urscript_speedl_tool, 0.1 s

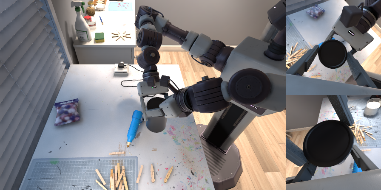R 68 528 376, 17 63 -75, -98 0 -22, 78. L 68 464 379, -43 77 47, 74 0 67, 84. Camera 1484, 2 73 68, 100 -3 0

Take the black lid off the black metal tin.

speedl(in_tool([0.000, 0.000, 0.000, 0.00, 0.00, 0.00]), a=5) # right
rq_move(98) # right
speedl(in_tool([0.022, 0.001, -0.024, 0.00, 0.00, 0.00]), a=5) # left
rq_move(83) # left
